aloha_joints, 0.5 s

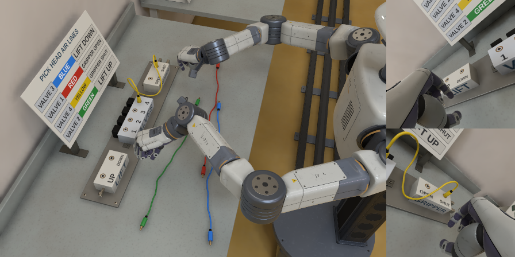R joints 69 35 -63 97 25 -104 69, 644 -243 99, 6 -23 -97, 86 -48 17, 14, tips 15 27 124, 15 68 126, 7 44 74, -10 40 66, -22 39 60. L joints 94 27 -100 83 44 -72 73, 719 151 99, 19 19 -96, -97 -14 -22, 14, tips 15 -27 124, 15 -68 126, 7 -43 74, -10 -40 66, -21 -40 59. Torso joints 586. Base. Camera 480 794 1099, 8 -61 -79, -99 -13 -1
[1.644, 0.473, -1.743, 1.445, 0.771, -1.262, 1.274, 0.15, 0.015, -0.027, 0.124, 0.015, -0.068, 0.126, 0.007, -0.043, 0.074, -0.010, -0.040, 0.066, -0.021, -0.040, 0.059, 1.204, 0.611, -1.101, 1.689, 0.434, -1.819, 1.197, 0.15, 0.015, 0.027, 0.124, 0.015, 0.068, 0.126, 0.007, 0.044, 0.074, -0.010, 0.040, 0.066, -0.022, 0.039, 0.060, 0.586, 0.000, 0.000, 0.000]

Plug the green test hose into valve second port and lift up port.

[1.712, 0.566, -1.888, 1.497, 0.748, -1.280, 0.971, 0.15, 0.016, -0.026, 0.124, 0.015, -0.068, 0.126, 0.006, -0.043, 0.074, -0.010, -0.040, 0.066, -0.021, -0.040, 0.059, 1.297, 0.440, -1.291, 1.611, 0.421, -2.005, 1.017, 0.14, 0.016, 0.027, 0.124, 0.015, 0.067, 0.126, 0.007, 0.044, 0.074, -0.010, 0.040, 0.066, -0.021, 0.039, 0.060, 0.588, 0.000, 0.000, 0.000]
